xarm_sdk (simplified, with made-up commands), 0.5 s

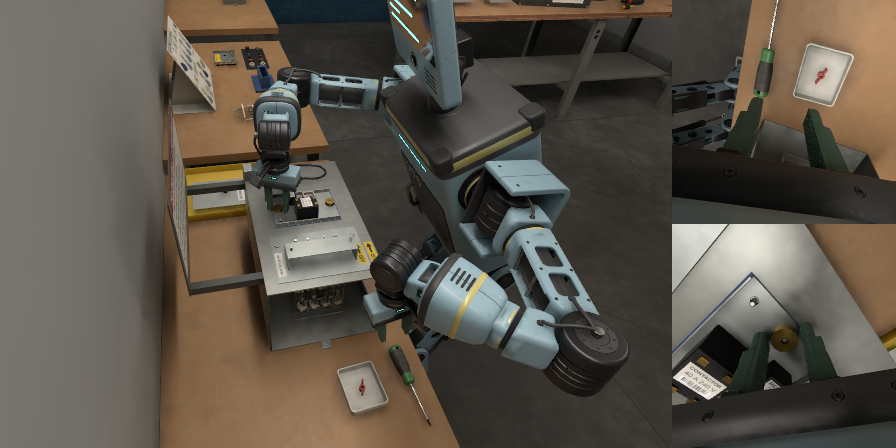R 478 -65 981, -1 0 -100, 88 -47 -1, 32. L 313 350 955, -14 0 -99, 99 6 -14, 42. Base. Camera 618 822 1715, -24 -71 -66, -96 27 6
right.set_servo_cartesian([478.2, -65.4, 981.1, -179.3, 0.4, 62.0])
right.set_gripper_position(249)
left.set_servo_cartesian([312.5, 350.0, 955.2, -171.9, -0.2, 93.2])
left.set_gripper_position(322)
base.move(0.0, 0.0, 0.0)

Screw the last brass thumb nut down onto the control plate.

right.set_servo_cartesian([478.1, -65.8, 981.1, -179.5, -0.7, 126.4])
left.set_servo_cartesian([312.5, 349.9, 955.2, -171.9, -0.3, 93.2])
base.move(0.1, 0.0, 0.0)
